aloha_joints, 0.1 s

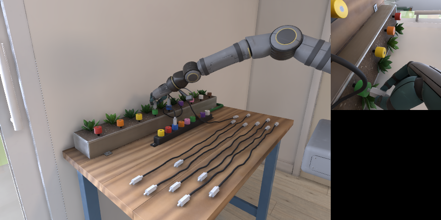R joints 0 62 31 60 -63 12 -23, 727 192 125, 65 -31 -70, 42 91 -1, 2, tips 13 30 104, 13 51 105, 6 38 53. Torso joints 546. Base. Camera 128 773 354, 65 -70 -30, -73 -68 -1
[-0.001, 1.076, 0.546, 1.039, -1.096, 0.216, -0.401, 0.03, 0.013, 0.030, 0.104, 0.013, 0.051, 0.105, 0.006, 0.038, 0.053, 0.546, 0.000, 0.000, 0.000]

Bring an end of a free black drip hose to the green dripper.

[-0.001, 1.079, 0.548, 1.038, -1.096, 0.218, -0.404, 0.00, 0.017, 0.055, 0.092, 0.017, 0.027, 0.094, 0.006, 0.038, 0.053, 0.546, 0.000, 0.000, 0.000]
